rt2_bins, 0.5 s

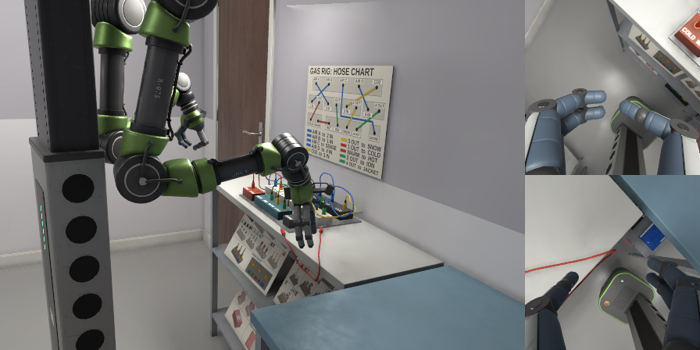R 398 -282 931, 9 -23 -97, -78 -62 7, 97, tips 0 -58 146, 12 56 147, -12 56 147. L 359 341 1057, 11 33 -94, 48 -84 -24, 16, tips 0 17 130, 12 -16 131, -12 -16 130. Base. Camera -279 -1016 1334, 56 79 -24, 82 -57 3

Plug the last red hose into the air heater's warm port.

0 131 141 139 60 124 203 147 128 143 117 128 113 116 128 113 116 128 128 128 128 128 128 222 128 128 128 128 128 128 128 128 128 128 128 128
